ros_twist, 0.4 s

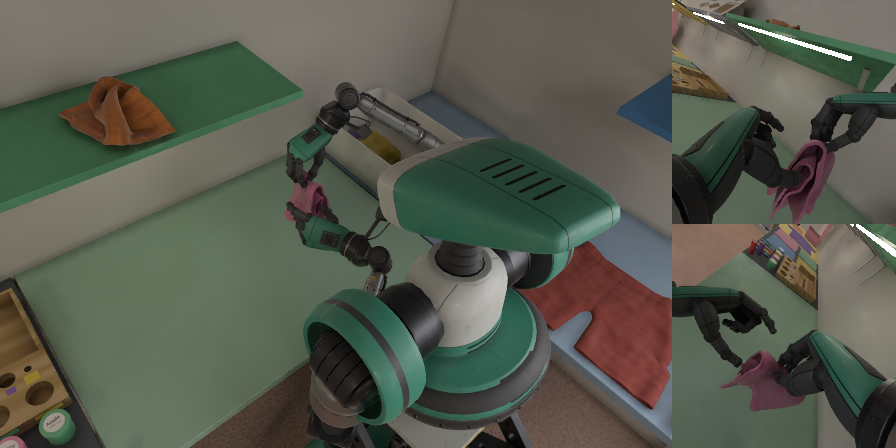R 527 -75 209, 0 1 -100, 13 99 1, 1, tips 16 40 123, 22 58 126, 4 56 125, -13 50 122, -27 52 109. L 471 -35 185, 92 -31 -24, -37 -87 -32, 48, tips 15 -4 124, 15 -90 125, 6 -44 74, -10 -40 66, -22 -39 59. Base. Camera -160 515 1015, 48 -50 -72, -65 -76 9

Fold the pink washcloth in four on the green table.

right_twist: {linear: {x: 0.000, y: 0.000, z: 0.000}, angular: {x: 0.00, y: 0.00, z: 0.00}}
right_gripper: {position: 0.000}
right_thumb: {thumb_x: 0.000, thumb_y: 0.000, thumb_z: 0.000}
right_index: {index_x: 0.000, index_y: 0.000, index_z: 0.000}
right_middle: {middle_x: 0.000, middle_y: 0.000, middle_z: 0.000}
right_ring: {ring_x: 0.000, ring_y: 0.000, ring_z: 0.000}
right_little: {little_x: 0.000, little_y: 0.000, little_z: 0.000}
left_twist: {linear: {x: 0.000, y: 0.000, z: 0.000}, angular: {x: 0.00, y: 0.00, z: 0.00}}
left_gripper: {position: 0.048}
left_thumb: {thumb_x: 0.000, thumb_y: 0.000, thumb_z: 0.000}
left_index: {index_x: 0.000, index_y: 0.000, index_z: 0.000}
left_middle: {middle_x: 0.000, middle_y: 0.000, middle_z: 0.000}
left_ring: {ring_x: 0.000, ring_y: 0.000, ring_z: 0.000}
left_little: {little_x: 0.000, little_y: 0.000, little_z: 0.000}
cmd_vel: {linear: {x: 0.000, y: 0.000}, angular: {z: 0.000}}
